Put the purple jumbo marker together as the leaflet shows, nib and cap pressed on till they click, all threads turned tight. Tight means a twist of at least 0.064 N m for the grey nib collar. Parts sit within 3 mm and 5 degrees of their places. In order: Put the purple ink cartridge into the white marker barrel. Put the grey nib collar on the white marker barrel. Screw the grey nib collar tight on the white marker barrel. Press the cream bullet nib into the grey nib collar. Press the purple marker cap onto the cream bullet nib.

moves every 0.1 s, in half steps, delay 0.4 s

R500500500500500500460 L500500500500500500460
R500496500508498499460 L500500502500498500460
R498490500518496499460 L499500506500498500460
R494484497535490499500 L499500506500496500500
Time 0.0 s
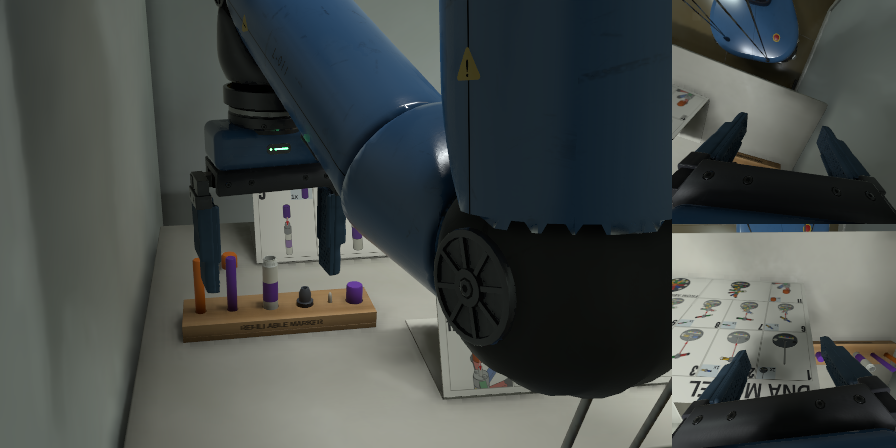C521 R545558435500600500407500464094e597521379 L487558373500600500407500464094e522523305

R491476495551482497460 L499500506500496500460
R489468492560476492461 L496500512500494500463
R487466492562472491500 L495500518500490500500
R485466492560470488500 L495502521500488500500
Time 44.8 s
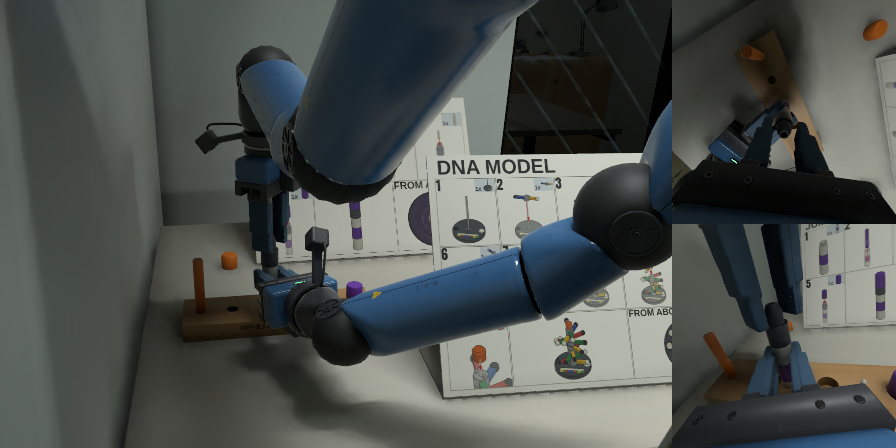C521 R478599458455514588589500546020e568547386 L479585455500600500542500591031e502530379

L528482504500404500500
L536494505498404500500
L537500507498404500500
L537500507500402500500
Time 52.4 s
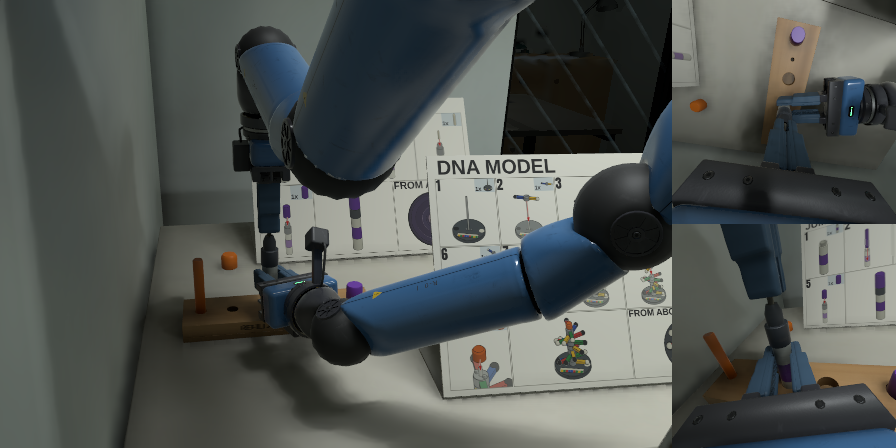C521 R478599458455514588589500546020e568547386 L479580456500600500519500402004e502529380

L500510500
L500514500
L500518498
L500520498
hold
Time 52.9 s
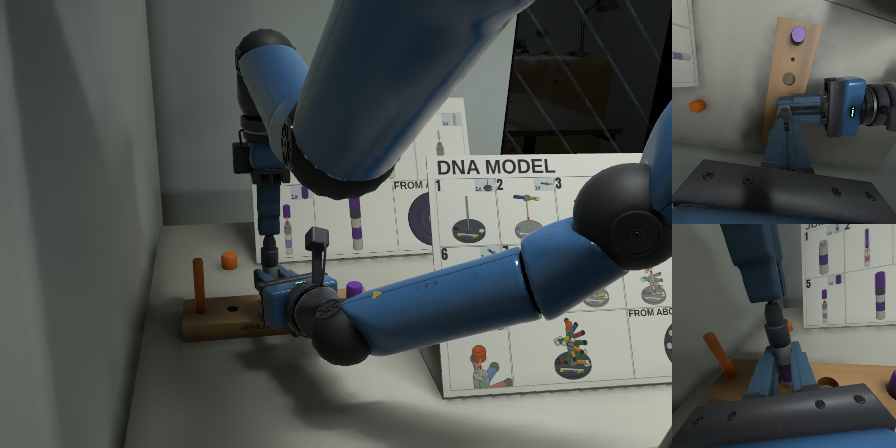C521 R478599458455514588589500546020e568547386 L479580456500600500519500402004e502529380

hold
L500510498
L500500498
L500498500
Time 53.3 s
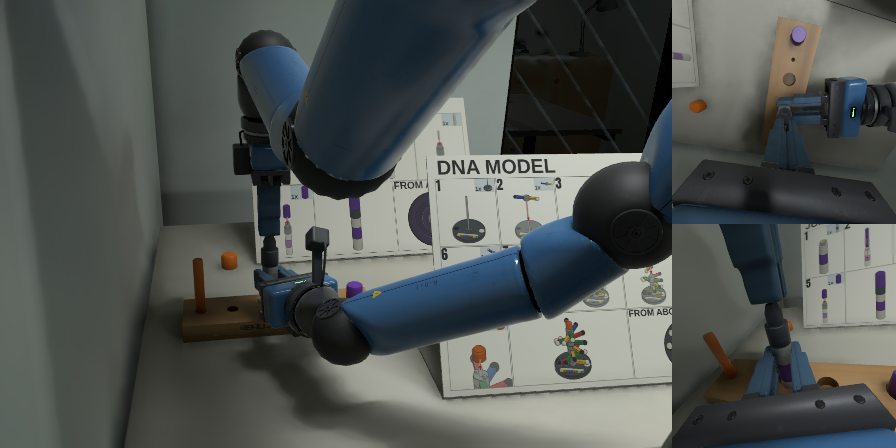C521 R478599458455514588589500546020e568547386 L479581456500600500519500402004e502529380

L500496500
hold
L500498500500500500526
L500500500
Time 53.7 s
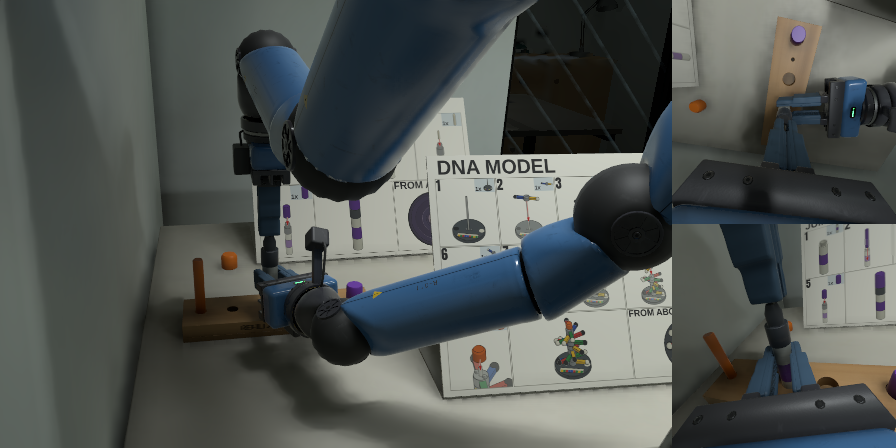C521 R478599458455514588589500546020e568547386 L479581456500600500519500402004e502529379

hold
hold
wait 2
L502500500500500500512
L510498501
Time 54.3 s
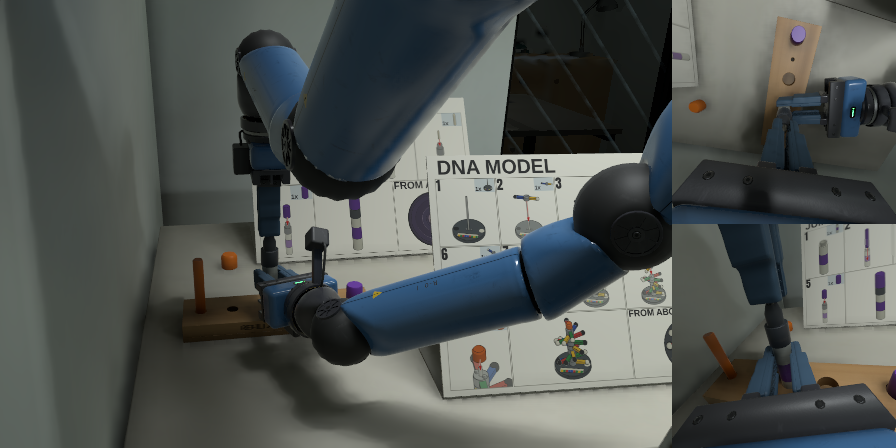C521 R478599458455514588589500546020e568547386 L479581456500600500519500402023e502529379

L520496503
L538498505
L555502510
L569518512
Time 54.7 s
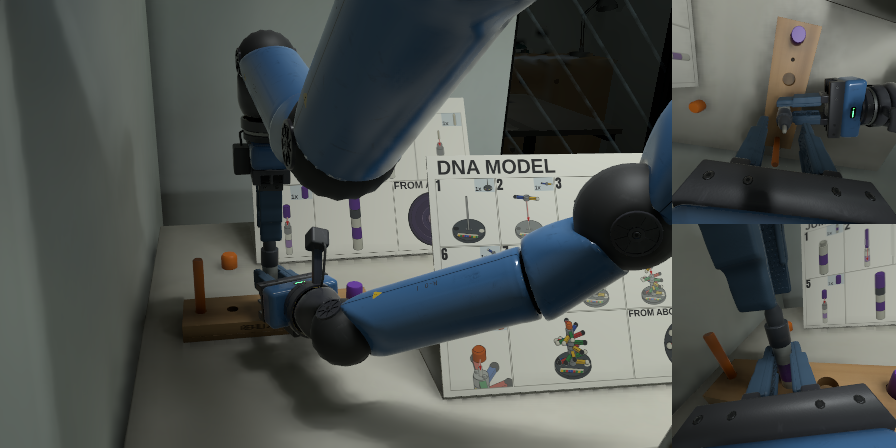C521 R478599458455514588589500546020e568547386 L479581456500600500519500402042e502529380

L577536515
L579546513
L575546513
L559544511
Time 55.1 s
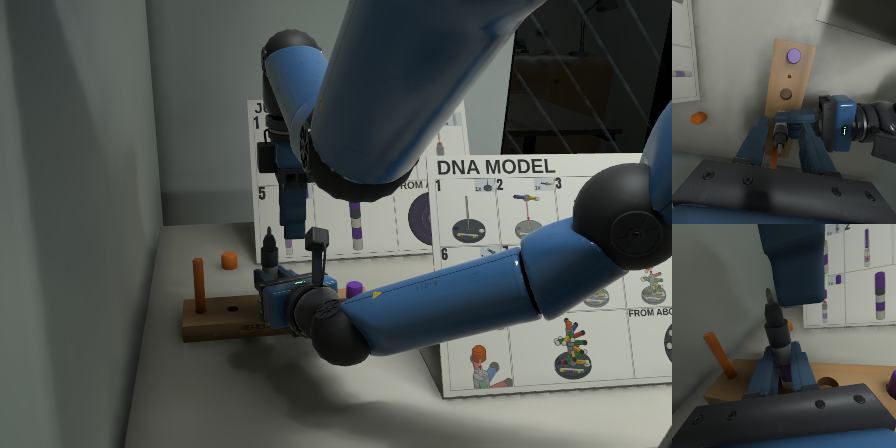C521 R478599458455514588589500546020e568547386 L491582458500600500519500402042e507530380

L543540508
L524530503
L508520501
L502510500
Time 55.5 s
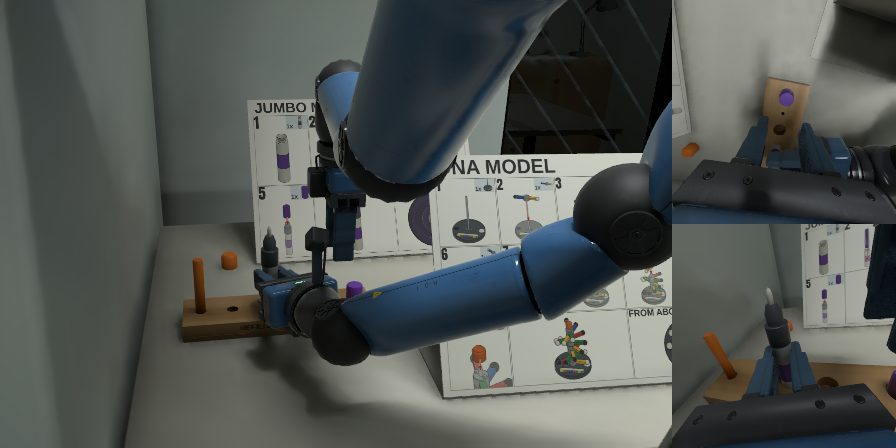C521 R478599458455514588589500546020e568547386 L506592461500600500519500402042e515530382

hold
hold
hold
L498508502
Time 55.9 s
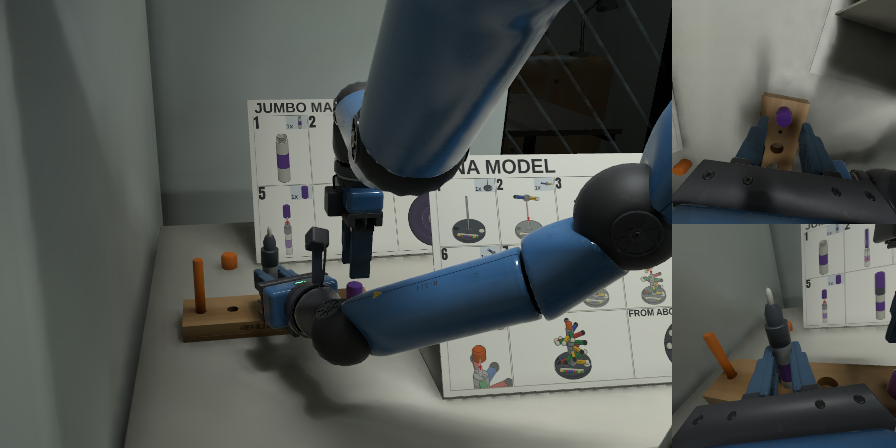C521 R478599458455514588589500546020e568547386 L510597461500600500519500402042e516529382

L498516502
L498522500
L500528500
L500528500
L500524500
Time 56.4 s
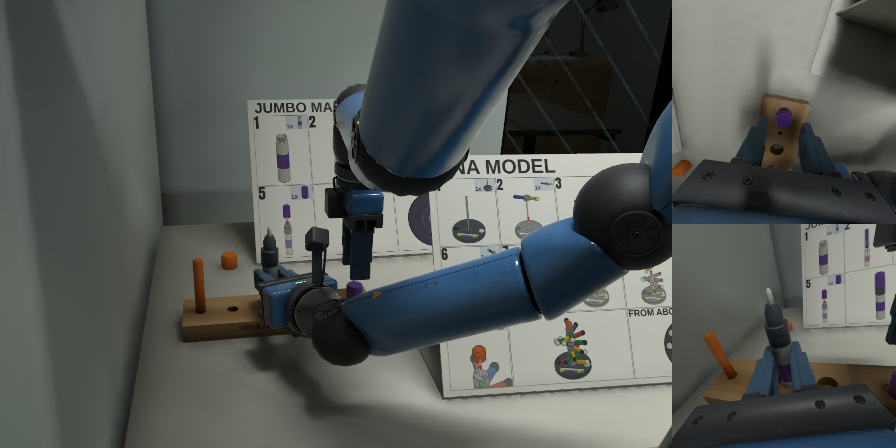C521 R478599458455514588589500546020e568547386 L510599462500600500519500402042e516528383

L500520500
L500516500
hold
hold
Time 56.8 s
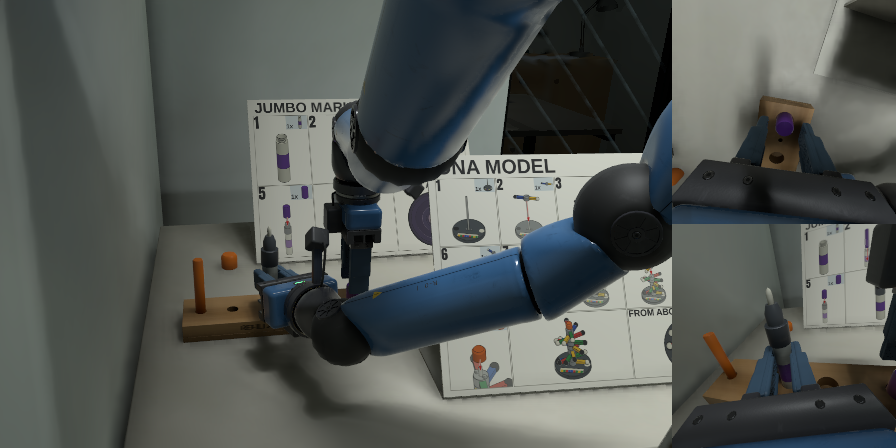C521 R478599458455514588589500546020e568547386 L509605462500600500519500402042e516526385

L500500500500500500460
L500500498500500500460
L500500500500500500460
L500500500
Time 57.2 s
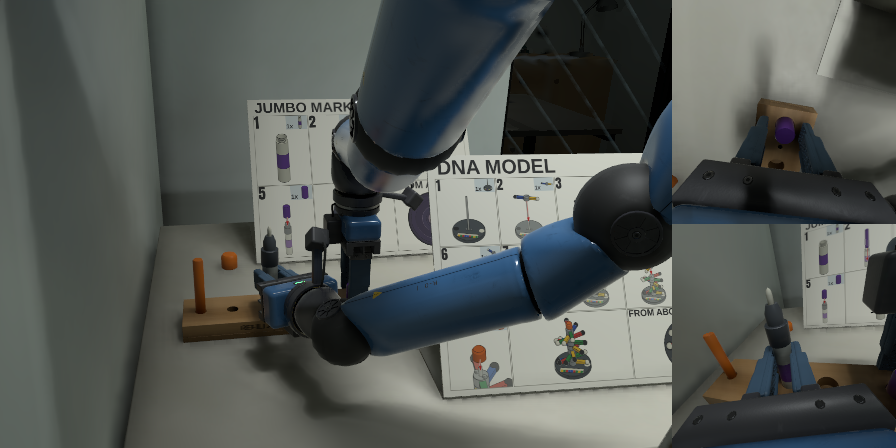C521 R478599458455514588589500546020e568547386 L509607462500600500519500402042e516525385

L500498500500500500466
hold
hold
hold
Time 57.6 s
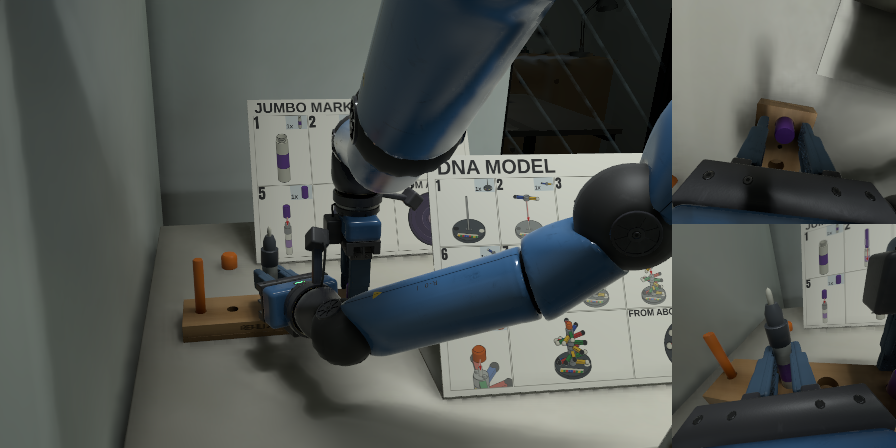C521 R478599458455514588589500546020e568547386 L509607462500600500519500402027e516525385

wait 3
L500492500
L500480500
L500466500
L500452500
L500436500
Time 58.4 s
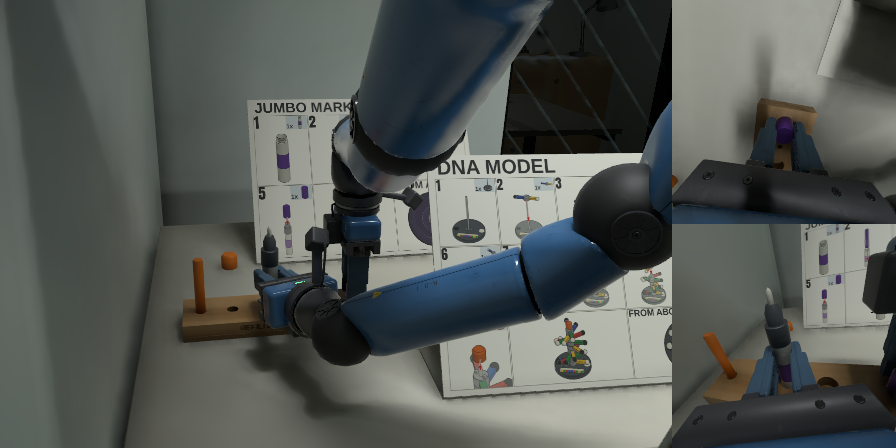C521 R478599458455514588589500546020e568547386 L509607462500600500519500402023e516526385

L500424498
L500412500
L498406500
L488408498
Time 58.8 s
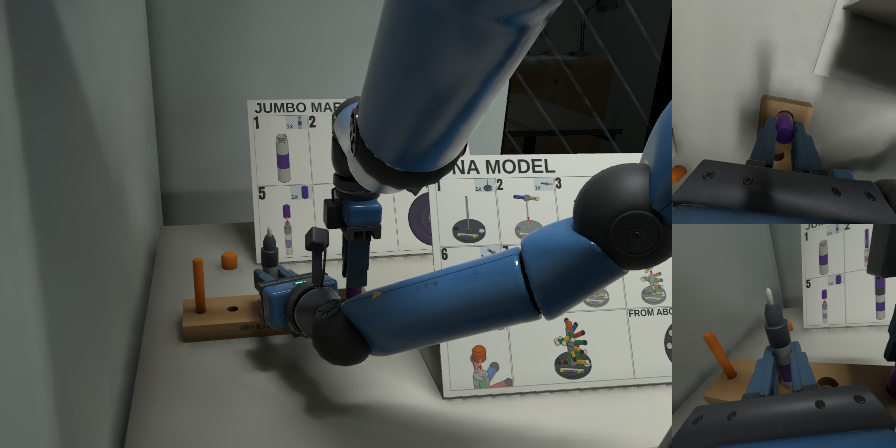C521 R478599458455514588589500546020e568547386 L509598462500600500519500402023e516529382

L471418494
L445450490
L421482485
L411498483
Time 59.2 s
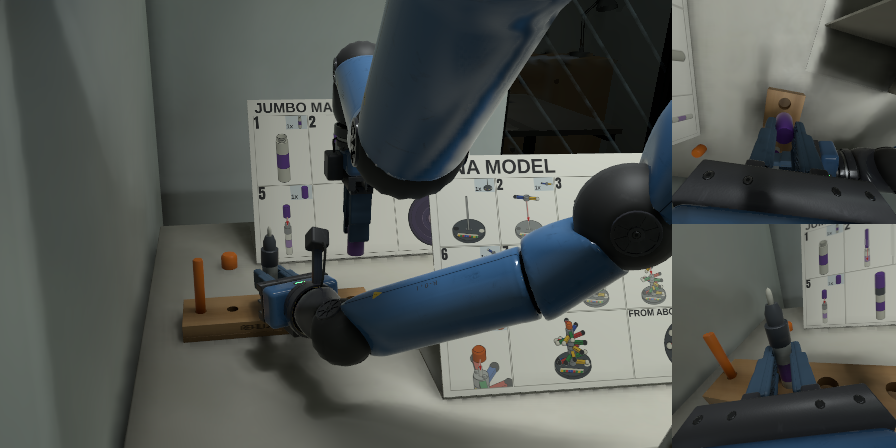C521 R478599458455514588589500546020e568547386 L509579461500600500519500402023e515529382

L413500484
L425500485
L441500487
L463502493
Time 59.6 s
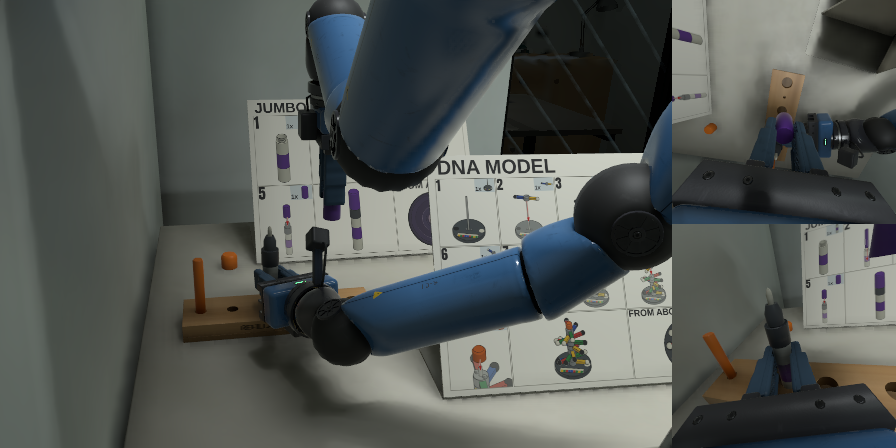C521 R478599458455514588589500546020e568547386 L495570459500600500519500402023e508528382

L480504497
L492504499
hold
hold
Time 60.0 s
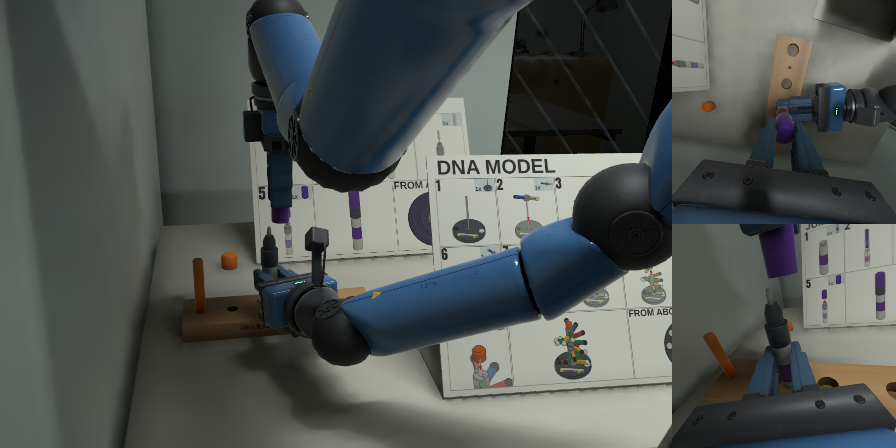C521 R478599458455514588589500546020e568547386 L480570456500600500519500402023e502528381

hold
hold
L502502500
L502508500
